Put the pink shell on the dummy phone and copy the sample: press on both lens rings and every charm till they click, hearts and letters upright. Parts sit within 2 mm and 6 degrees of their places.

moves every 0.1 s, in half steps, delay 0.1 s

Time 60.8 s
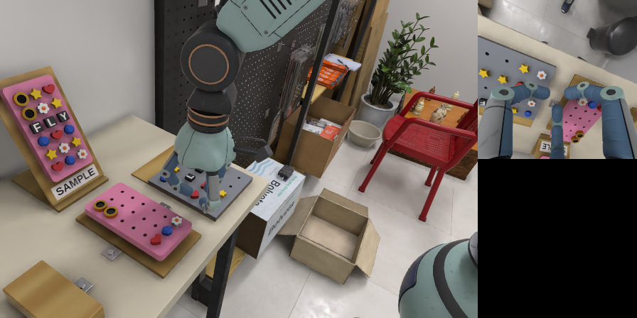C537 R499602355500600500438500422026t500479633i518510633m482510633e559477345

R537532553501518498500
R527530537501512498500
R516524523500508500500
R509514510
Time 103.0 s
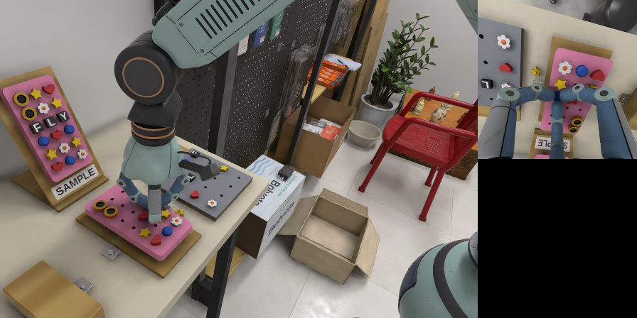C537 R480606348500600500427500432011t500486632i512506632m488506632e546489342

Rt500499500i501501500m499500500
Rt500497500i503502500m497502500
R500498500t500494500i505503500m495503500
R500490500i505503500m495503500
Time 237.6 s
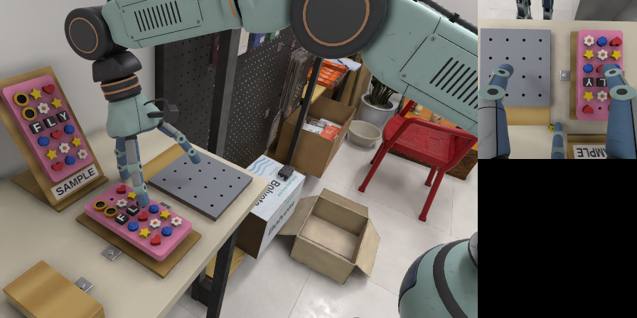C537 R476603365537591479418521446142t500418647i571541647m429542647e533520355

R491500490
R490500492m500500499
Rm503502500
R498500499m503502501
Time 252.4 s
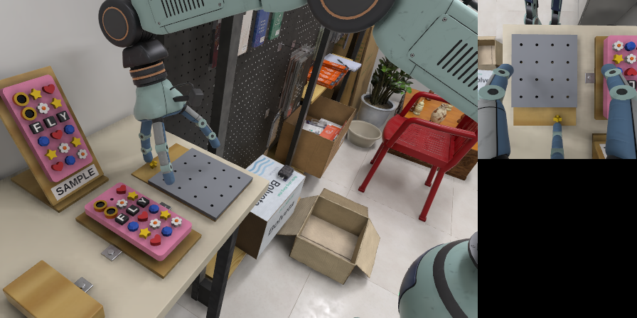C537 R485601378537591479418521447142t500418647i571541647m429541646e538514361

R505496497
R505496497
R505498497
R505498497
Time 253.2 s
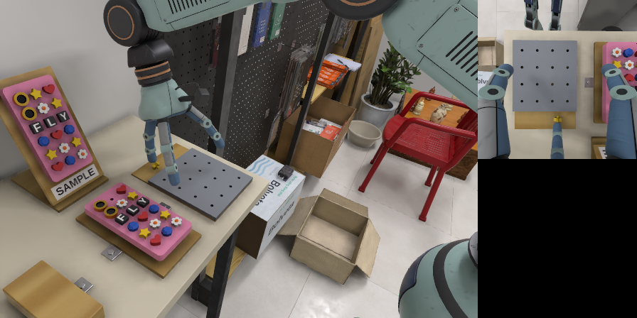C537 R487599376537591479418521447142t500418647i571541647m429541646e539510360

R496494501
R495488503
R487488507
R482490510
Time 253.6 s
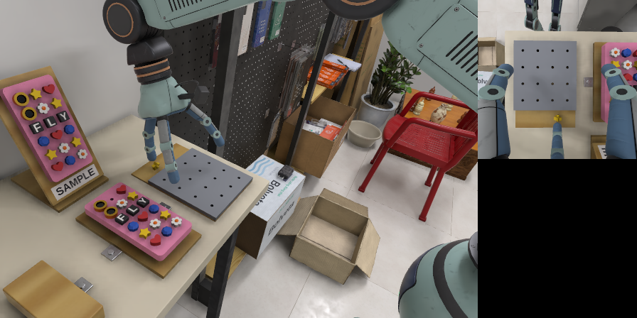C537 R486598377537591479418521447142t500418647i571541647m429541646e539511360

R478494513
R480498511
R489500507
hold
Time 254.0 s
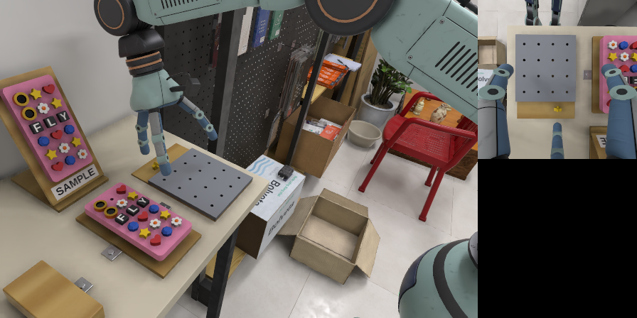C537 R482597379537591479418521447142t500418647i571541647m429541646e537516361

hold
hold
hold
R505510497
R511520493
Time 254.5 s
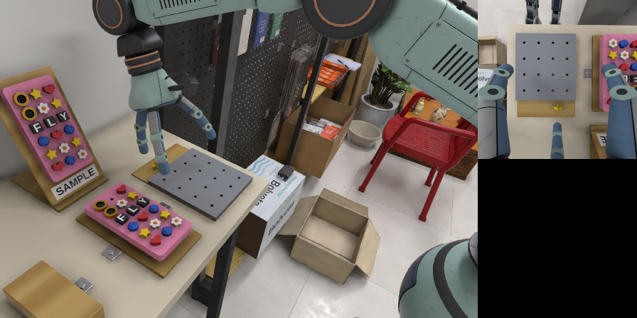C537 R482597379537591479418521447142t500418647i571541647m429541646e537516361

R514520490
R512516491
R509510494
R505504497
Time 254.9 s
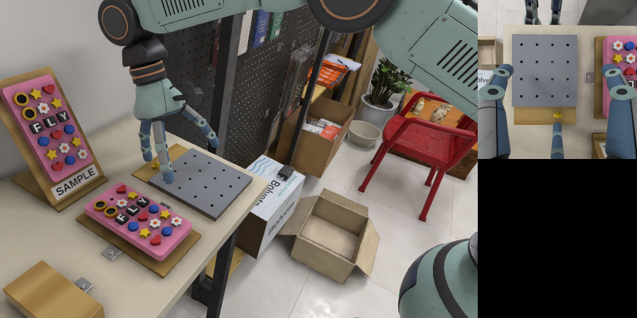C537 R485601378537591479418521447142t500418647i571541647m429541646e537514361

R506500499
R506500499
R505498497
R505498497
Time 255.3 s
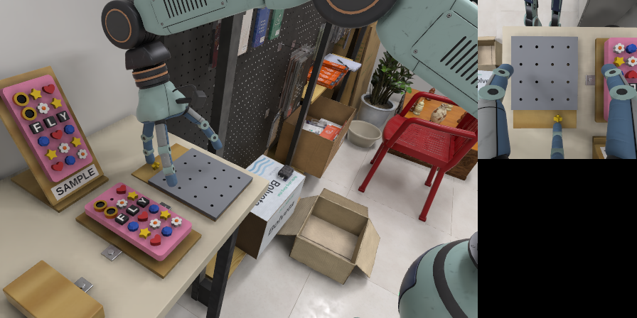C537 R486601377537591479418521447142t500418647i571541647m429541646e538513361

R503498497
R503498497
R505496497
R507496496
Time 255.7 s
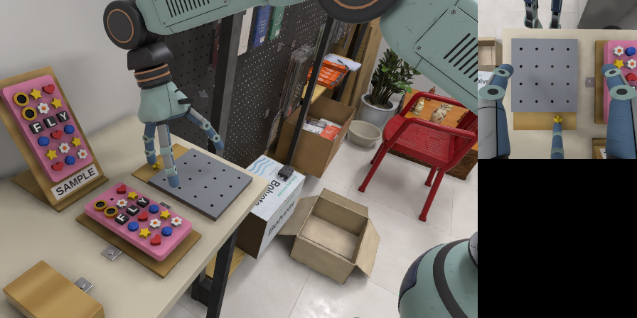C537 R487601377537591479418521447142t500418647i571541647m429541646e539511360

R507496496
R505496497
R503496497
R503496497
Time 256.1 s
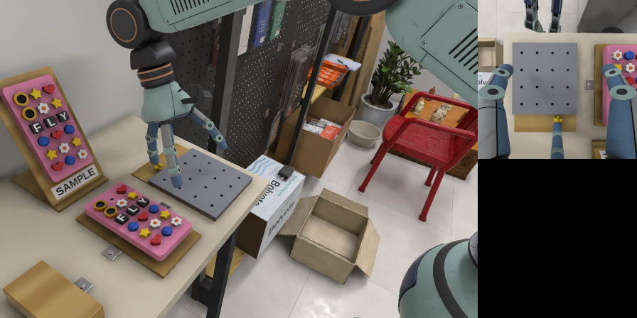C537 R488600376537591479418521447142t500418647i571541647m429541646e539509360

R505496497
R506496499
R506496499
R505496497
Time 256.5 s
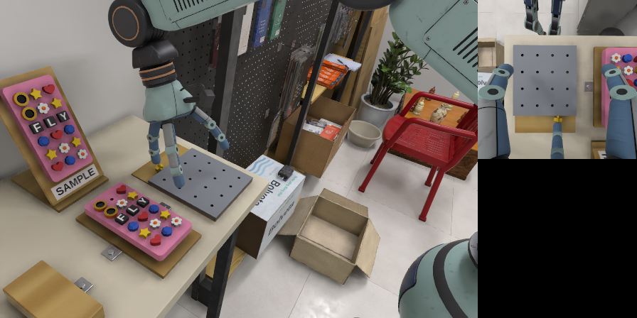C537 R489599375537591479418521447142t500418647i571541647m429541646e540507360

R505498497
R503500497
hold
R500498500
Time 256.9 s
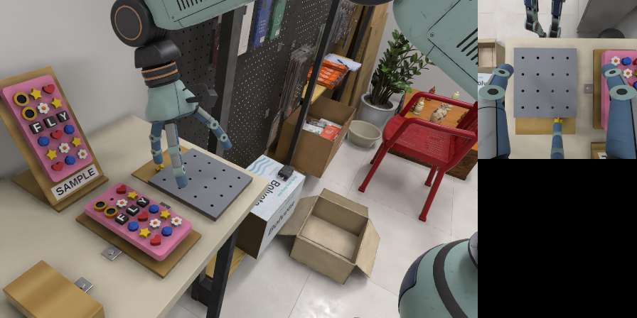C537 R490599375537591479418521447142t500418647i571541647m429541646e541506359

R498494500
R497490503
R487488507
R477490514
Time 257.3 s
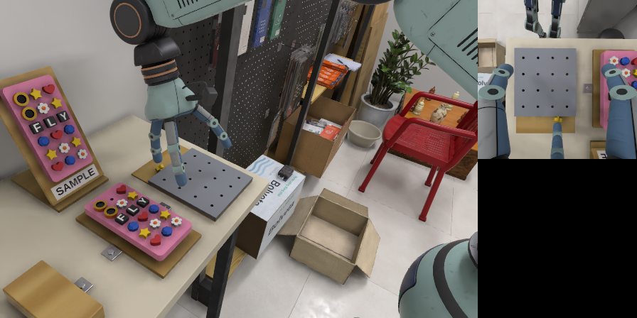C537 R490597375537591479418521447142t500418647i571541647m429541646e541505359

R467498518
R466502520
R478502513
hold
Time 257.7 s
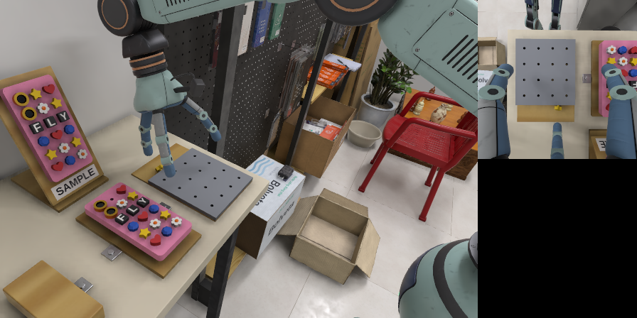C537 R483596379537591479418521447142t500418647i571541647m429541646e537515361

R500500500
hold
hold
R513504493
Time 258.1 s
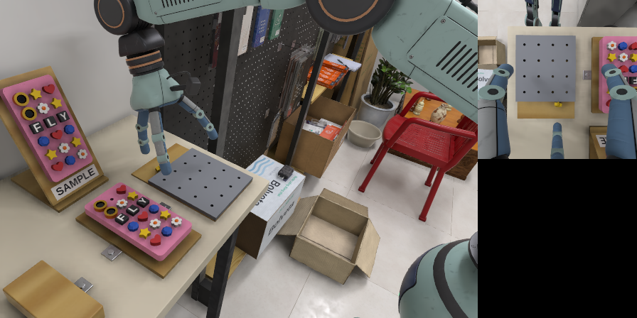C537 R483596379537591479418521447142t500418647i571541647m429541646e537515361

R526508488
R527508485
R522508487
R514508489
